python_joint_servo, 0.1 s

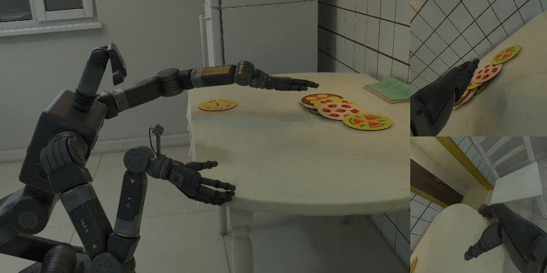R joints 49 26 11 144 8 -98 112, 578 -337 800, 92 32 -24, 27 -93 -23, 96, tips 15 -12 123, 21 106 124, 4 106 125, -13 107 122, -28 104 102. L joints 129 25 -93 52 60 -41 41, 904 205 810, 45 -1 -89, -89 2 -45, 27, tips 57 -104 74, 27 -142 98, 4 -150 105, -17 -139 103, -39 -119 89. Torso joints 21. Camera 503 -1451 1333, 3 94 -35, 100 -6 -8
right.servo_j([0.850, 0.460, 0.188, 2.516, 0.138, -1.707, 1.959])
right.gripper.move(0.096)
right.move_thumb(0.015, -0.012, 0.123)
right.move_index(0.021, 0.106, 0.124)
right.move_middle(0.004, 0.106, 0.125)
right.move_ring(-0.013, 0.107, 0.122)
right.move_little(-0.028, 0.104, 0.102)
left.servo_j([2.245, 0.439, -1.620, 0.914, 1.042, -0.722, 0.722])
left.gripper.move(0.027)
left.move_thumb(0.057, -0.104, 0.074)
left.move_index(0.027, -0.142, 0.098)
left.move_middle(0.004, -0.150, 0.105)
left.move_ring(-0.017, -0.139, 0.103)
left.move_little(-0.039, -0.119, 0.089)
torso.move(0.021)

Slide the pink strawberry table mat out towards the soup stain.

left.servo_j([2.241, 0.422, -1.625, 0.884, 1.044, -0.720, 0.696])
left.gripper.move(0.030)
left.move_thumb(0.058, -0.103, 0.075)
left.move_index(0.027, -0.143, 0.097)
left.move_middle(0.004, -0.153, 0.102)
left.move_ring(-0.017, -0.145, 0.098)
left.move_little(-0.039, -0.123, 0.085)
